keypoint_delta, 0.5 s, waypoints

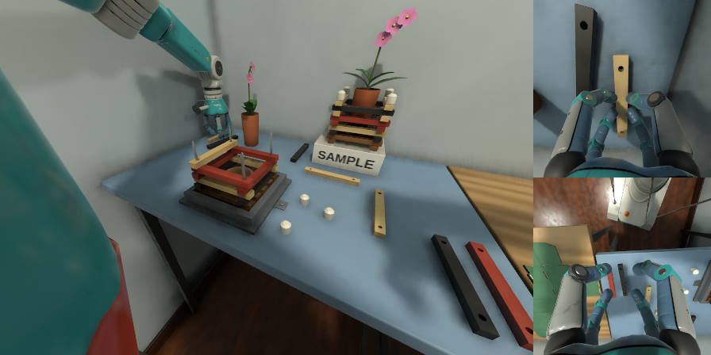R 200 81 28, 0 100 1, -25 -1 97, 44, tips 0 -28 123, 28 0 123, 0 29 123, -28 0 123. L -179 230 660, 1 100 0, -94 1 -33, 19, tips 0 16 122, 18 0 122, 0 -17 122, -17 0 122. Base. Head 45 33. Camera 245, 0 54 84, 100 0 0

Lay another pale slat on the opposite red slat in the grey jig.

R500500500501500496499500504i501500500m500500500r500500500 L501447498515501506487501496t500485492i480500489m500521488r520500489 B500500500
